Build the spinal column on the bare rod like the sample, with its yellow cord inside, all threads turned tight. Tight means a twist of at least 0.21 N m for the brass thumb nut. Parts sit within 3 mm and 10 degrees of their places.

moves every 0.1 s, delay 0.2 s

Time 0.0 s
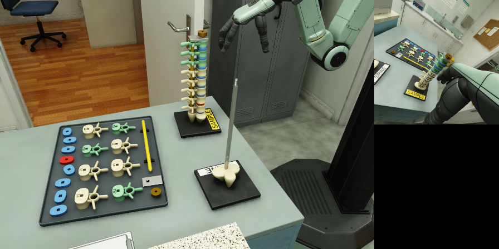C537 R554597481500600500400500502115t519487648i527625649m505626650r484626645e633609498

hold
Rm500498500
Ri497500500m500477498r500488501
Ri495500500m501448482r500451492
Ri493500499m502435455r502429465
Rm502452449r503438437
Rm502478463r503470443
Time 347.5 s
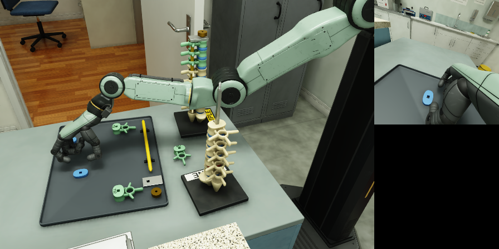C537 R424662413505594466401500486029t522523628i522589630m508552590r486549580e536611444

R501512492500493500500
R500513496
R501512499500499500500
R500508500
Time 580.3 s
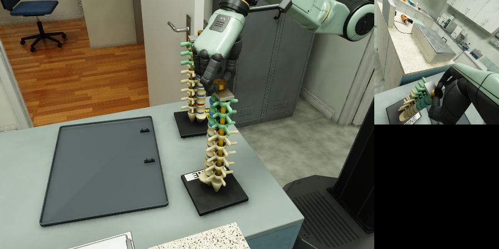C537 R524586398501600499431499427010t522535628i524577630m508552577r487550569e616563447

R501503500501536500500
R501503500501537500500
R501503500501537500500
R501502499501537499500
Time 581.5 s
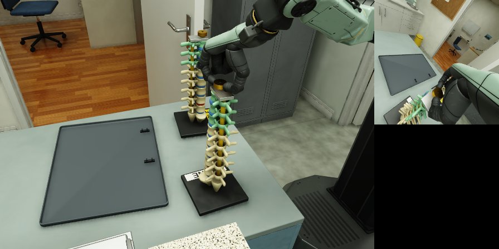C537 R525586397498600498443501582011t522535628i524577629m508554576r487552568e614553424

hold
R500501500t502507497i501492497
R500500500501499499500t500502499i500497499
R500499500t500499500i500500501
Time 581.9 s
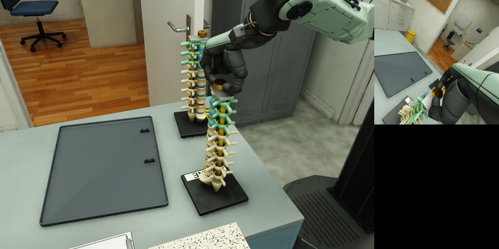C537 R525586397499600498445501583011t522535628i524577629m508554576r487552568e613553424

R500498500500496499500i500501500
R499499501500481499500t499499500
R499500501500466500500t500499500i500500499
R500499501500460501500t500497500i500502499
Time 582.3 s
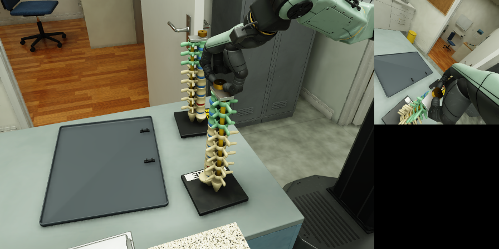C537 R525586397500600499442501581013t522534628i524579630m508554576r487552568e614553424

R500499502500460501500t500497500
R499500501499460500500
R498500500499461500500
R498500500500462501500m500500501r500500501
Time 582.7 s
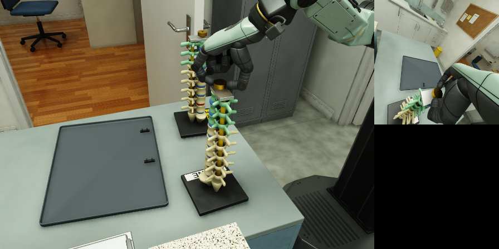C537 R525585398500600500407500538017t522532628i524581629m508554576r487552568e621562434

R499500500500463501500i499500501m500499506r500498505
R499500500499463500500i499501501m500498509r500497508
R498500500499463500500m500498509r500497508
R498500500499463500500m500500507r500499506
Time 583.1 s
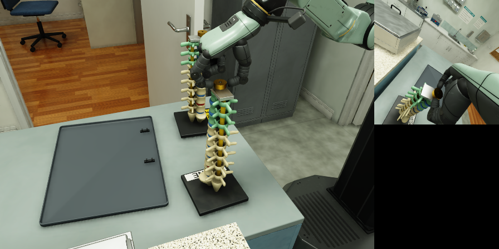C537 R525586398500600500402500480017t522531628i524581629m508554578r487551569e623565442

R498499499499463500500r500500504
R499500499499463500500m500500503
R499500500499462500500
R500499500500461500500
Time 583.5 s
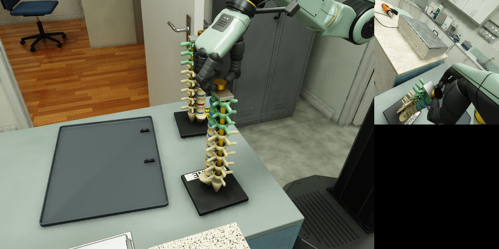C537 R524586397500600500429500430017t522531628i523582630m508553588r487549578e617563447

R500499499500460499500
R499500499500460499500
R499499499500461500500
R500499499500464500500
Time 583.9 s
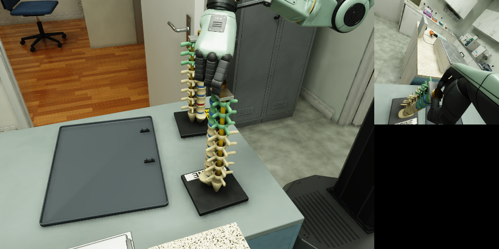C537 R524586397499600500481500402017t522531628i523582630m508552589r487549579e605555448

R501499499500467499500
R501499499500470499500
R500499500500480500500
R500499500
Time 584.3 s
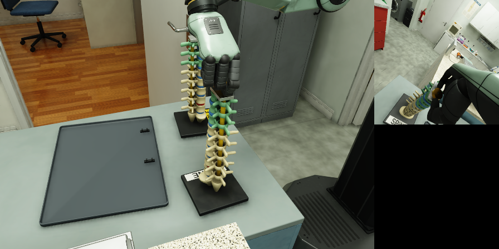C537 R524586397500600500537500407017t522531628i523582630m508552589r487549579e591540444

hold
hold
hold
Rt500504501i500496501
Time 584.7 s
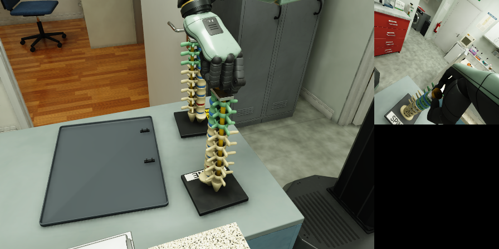C537 R524585397500600500553500415017t522531628i523582630m508552589r487549579e587534442

hold
Rt500504500i500495500
Rt500498500
R500500499500501500500t501506497i502492496m500500499r500500499
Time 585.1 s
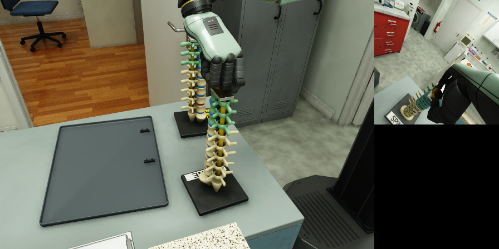C537 R524585397500600500552500415013t522533629i523579631m508552589r487549579e587534442

Rt502514494i503485493m500500496r500500496
R500500500500502500500t503522490i504481489
R500500501500510500500t502521491i503482490m500500496r500500496
R500500501500520500500t502521491i503481490m500500496r500500497
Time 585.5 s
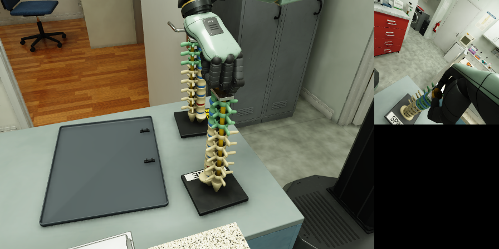C537 R524586396500600500551500414011t522534628i524576630m508552587r487549577e587535442

R500500501500528500500m500500496r500500497
R500501501500533500500m500500496r500501497
R500501501500536500500m500500496r500501497
R500502501500538500500
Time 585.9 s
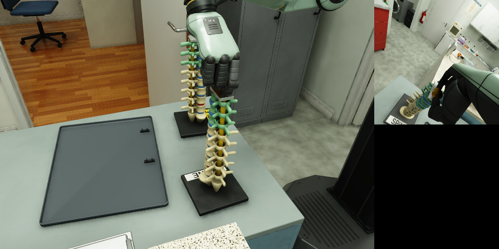C537 R524586397500600500526500403010t522535628i524576630m508552583r487549573e593543445

R500502501500539500500t503520491m500500497r500501497
R501502501500539500500
R501503500500538500500m500501498r500501498
R501503500500537500500
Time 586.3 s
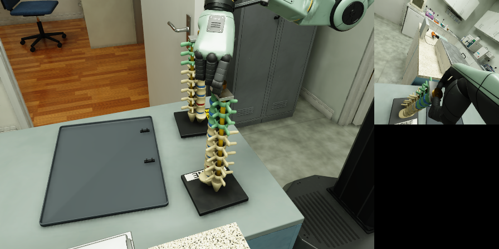C537 R524586397500600500462500408010t522535628i524576630m508552578r487550569e610559448

R501503501500537500500
R501503500501536500500m500501499r500501499
R501503500501536500500
R501503500501536500500
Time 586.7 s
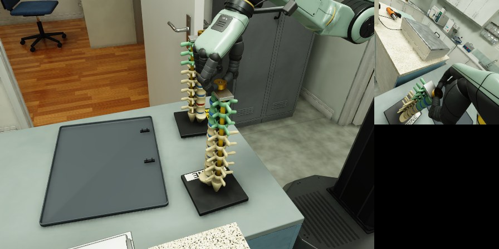C537 R524586398500600498422499438010t522535628i524576630m508553577r487551568e619564447

R501503500501537500500
R501503500501537499500
R501503500501538499500
R501503500502538499500
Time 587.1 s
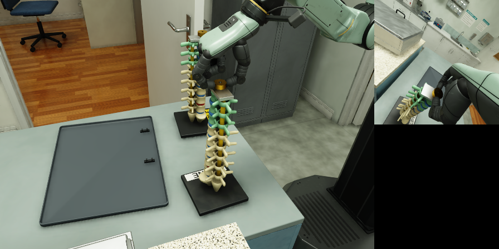C537 R525586398499600498401499489010t521535628i524576630m508554576r487552567e624566442

R501503500502538499500
R501503500501540499500
R501503499501541499500
R501503500501538498500
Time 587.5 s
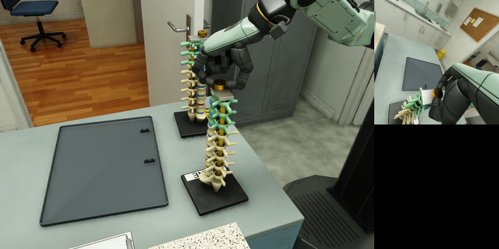C537 R525586398499600498414500552010t521535628i524576630m508554576r487552567e619559430

R501502500501523498500
hold
hold
Rt505519492i503481492
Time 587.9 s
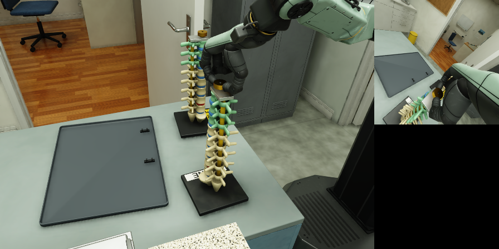C537 R525586397498600498444501583010t520535628i524576630m508554576r487552567e614553424

Rt502510497i501490497
R501501500t499500500i500499500
R501500500501499499500t499499500i500500499
R501500501501496499500t500499499i500500499
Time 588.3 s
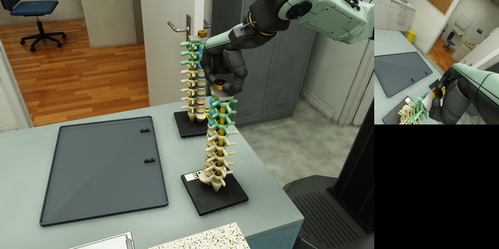C537 R525586397499600499444500583011t521535628i523577630m508554576r487552567e613553424

R500500501500481499500t500499499i500500499
R500499501500466500500t500499499i500500499
R500499502500460500500t500497500i500502500
R499500502500460500500i500502500
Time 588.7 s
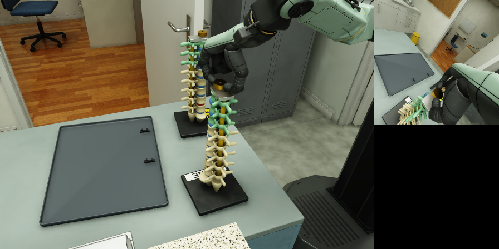C537 R525586397500600499433501575013t520533628i523578630m508554576r487552567e615555426

R499500500500460501500
R499500499499461501500t501500500m500499502r500499502
R499500500499463500500i500501500m500499504r500498504
R499500501500463500500m500499507r500498506
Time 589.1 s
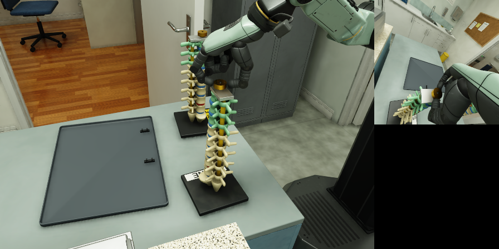C537 R525586398500600500401500515017t520531628i523581630m508554576r487552567e623565438

R498500500500463500500m500500507r500498507
R498500500499463500500t501500501m500500507r500499506
R498500500499463500500m500500506r500499506
R498500499499463500500i500501501
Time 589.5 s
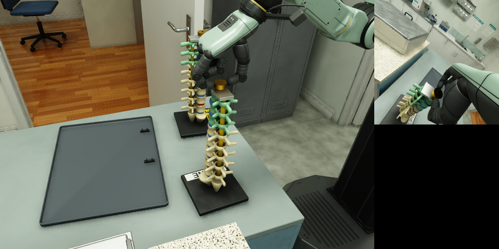C537 R525586398500600500409500460017t521531628i523581630m508553583r487549574e621565445

R499500499499463500500m500500503
R499499499499461500500r500500501
R499500500500460499500
R499500499500460499500
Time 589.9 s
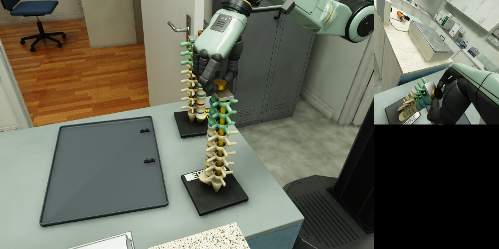C537 R524586397499600500445500416017t522531629i523582631m508553589r487548579e612560448

R500499499500460500500
R500499499500461500500
R500499499500464499500
R500499499500467499500
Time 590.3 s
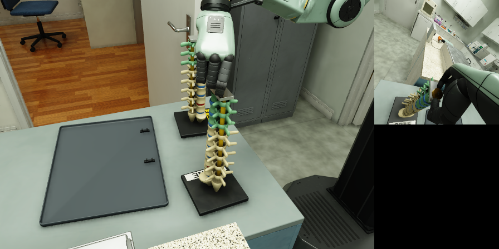C537 R524586397499600500496500400017t522531629i523582631m508553589r487548579e601551447

R500499499500470500500
R501499500500480500500
hold
hold
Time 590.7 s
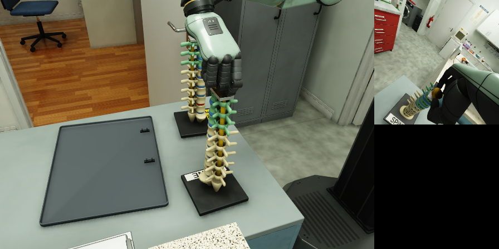C537 R524586397499600499547500412017t522531629i523582631m508553589r487548579e588536443

hold
Rt500501500i500499500
R499500499t500505500i500495500
hold
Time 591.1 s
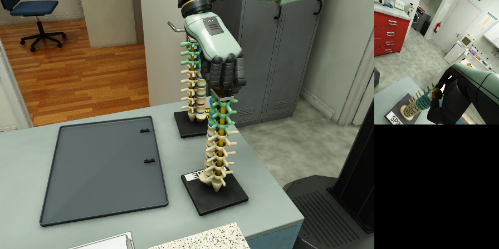C537 R524585397500600499552500415017t522531629i523582631m508553589r487548579e587534442

R500500500t500499500i500495500
Rt500502498i500496498
R500500500500501500500t501510495i502489494m500500497r500500497
Rt502519492i503482491m500499496r500500496
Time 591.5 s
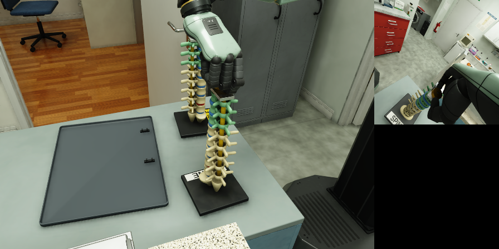C537 R524585396500600499552500415014t522532629i523579631m508553589r487548579e587534442

R500500500500503500500t502521491i504481490
R500501501500514500500t502521491i504480490m500500496r500500497
R501502501500526500500t502521491m500500496r500500497
R501503501500526500500t503520492i503482491m500500496r500500497
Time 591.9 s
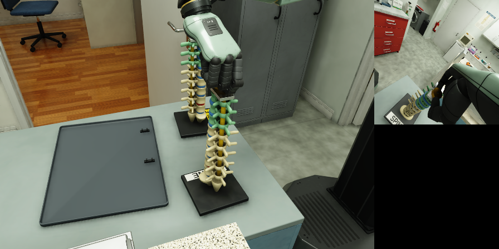C537 R524586396500600500547500412010t522535628i524576629m508552586r487549576e589537444

R501503501500514500500i502481491m500500496r500501497
R500502500500504500500i502481491m500500496r500501497
Rt505520491m500500496r500501497
hold
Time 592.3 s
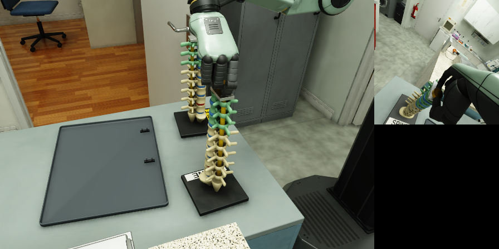C537 R524586397500600500521500402009t520536628i524576629m508552581r487549572e595545446

R499502500500506500500t505520491m500501498r500501497
R499503500500521500500
R500502501500528500500
R501502501500517500500m500501499r500501499
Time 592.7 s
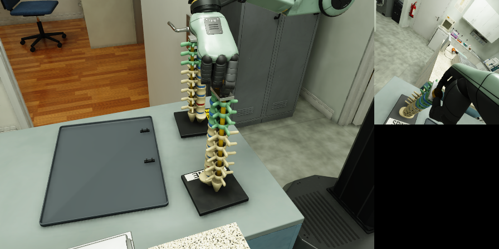C537 R524586397500600500512500401009t520536628i524576629m508553577r487550569e598549447

hold
R500502500500501500500
hold
R500502500500507500500
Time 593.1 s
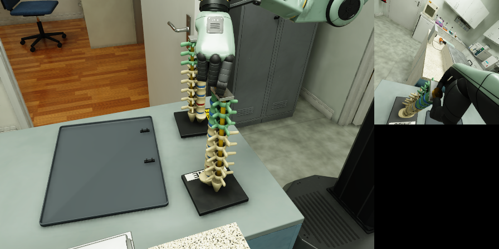C537 R524586397500600499492499400009t519536628i524576629m508554576r487551567e602552448

R500502501501522500500
R500502501500528500500t507520491i503482492
R500502501500517500500
hold
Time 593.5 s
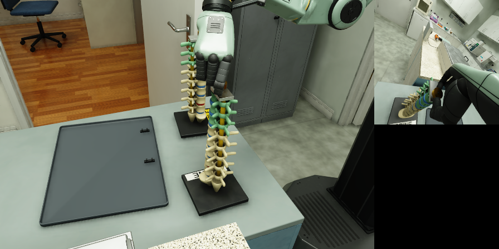C537 R524586397500600499471499404009t519536628i524576629m508554576r487551567e608557448

hold
R499502500500510500500
R500502500500517500500
R500502500500512500500
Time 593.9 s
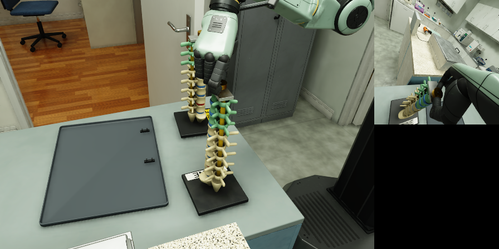C537 R524586397500600499463499407009t520536628i524576629m508554576r487551567e609558448

hold
hold
Rt508520491
R500502500501504500500
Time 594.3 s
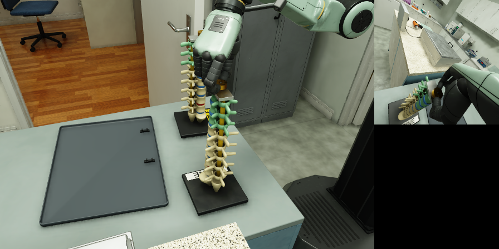C537 R524586397500600499449499414009t520536628i524576630m508554576r487551567e612560448

R500502500501517500500
R500502500500529499500
R501502500500522500500
hold
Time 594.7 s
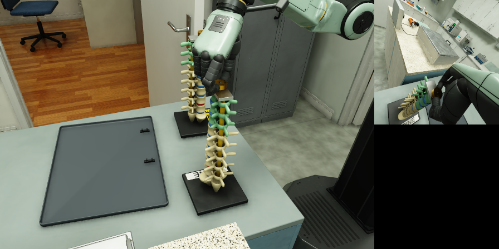C537 R524586398500600499440499420010t521536628i524576629m508554576r487551567e614562448

hold
hold
R500502500500517499500
R501502500500531499500
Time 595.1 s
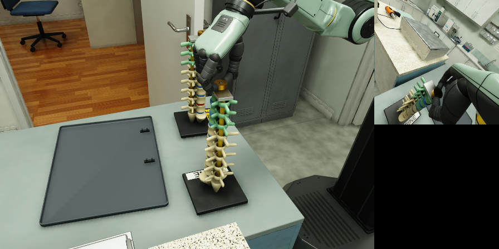C537 R524586398499600499426499433010t521536628i524576630m508554576r487551567e618564447

R501502500501523500500
hold
hold
R499502500500502500500
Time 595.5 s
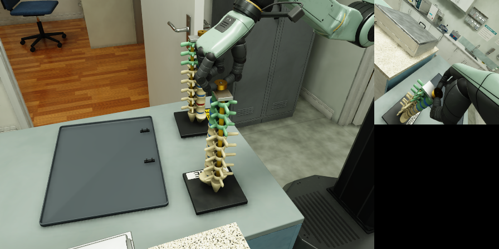C537 R524586398500600499410499456010t519536628i524576630m508554576r487551567e622565445

hold
hold
Rt510520490
R499501500501500500500t507515494i502487495
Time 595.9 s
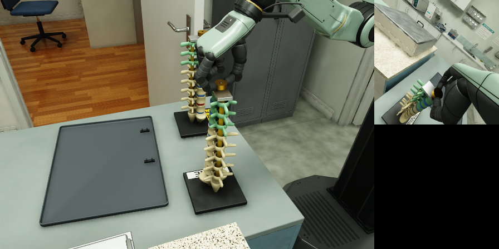C537 R524586398500600499410499457010t519536628i524576630m508554576r487551567e622565445

R499500500501494500500t502504499i501496499
R499498500500490500500t499500500i500499500
R499497500500493500500t499499500i500500499
R499495500t499499499i500500499
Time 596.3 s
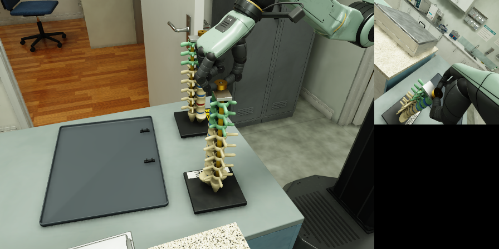C537 R524586398500600499412499453010t519536628i524576630m508554576r487551567e621565445

R499489501t499499499i500500499
R500482501t500497500i500503499
R501476500t501492501i499507500m500499505r500498504
R501473503t502490501i498510501m500498508r500497507
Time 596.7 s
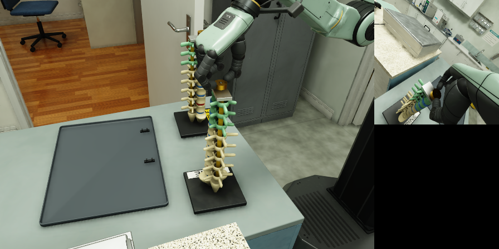C537 R524583398499600499415499447013t518534628i523577630m508554576r487551567e620564446

R501474517500501499500t501489505i498511505m500498509r500497508
R502480532t499490510i497511509m500500507r500499507
R504488544500501499500t498490514i498508512m500501506r500500506
R505495550501502499500t500491514i499511515
